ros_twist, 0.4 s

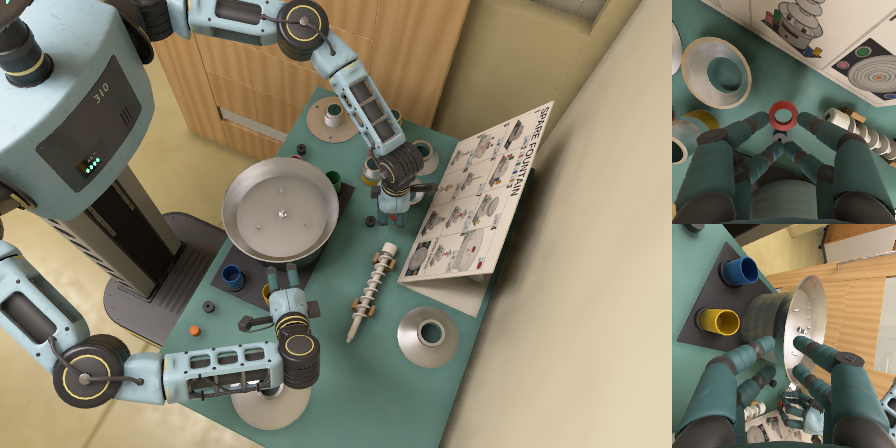R 456 -34 177, -53 65 -55, -30 47 83, 18, tips 19 -17 131, 19 17 131, -19 17 131, -19 -17 131. L 583 235 71, 1 0 -100, 46 -89 0, 28, tips 19 21 131, 19 -23 131, -19 -7 131, -19 7 131. Base. Camera 672 -285 1143, -16 38 -91, 91 42 1

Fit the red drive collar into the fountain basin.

right_twist: {linear: {x: -0.071, y: -0.162, z: -0.016}, angular: {x: -0.20, y: 0.24, z: -0.20}}
right_gripper: {position: 0.018}
right_thumb: {thumb_x: 0.000, thumb_y: 0.000, thumb_z: 0.000}
right_index: {index_x: 0.000, index_y: 0.000, index_z: 0.000}
right_middle: {middle_x: 0.000, middle_y: 0.000, middle_z: 0.000}
right_ring: {ring_x: 0.000, ring_y: 0.000, ring_z: 0.000}
left_twist: {linear: {x: -0.096, y: -0.052, z: 0.195}, angular: {x: 0.00, y: 0.01, z: -0.34}}
left_gripper: {position: 0.013}
left_thumb: {thumb_x: 0.000, thumb_y: 0.000, thumb_z: 0.000}
left_index: {index_x: 0.000, index_y: 0.000, index_z: 0.000}
left_middle: {middle_x: 0.000, middle_y: 0.000, middle_z: 0.000}
left_ring: {ring_x: 0.000, ring_y: 0.000, ring_z: 0.000}
cmd_vel: {linear: {x: 0.000, y: 0.000}, angular: {z: 0.000}}
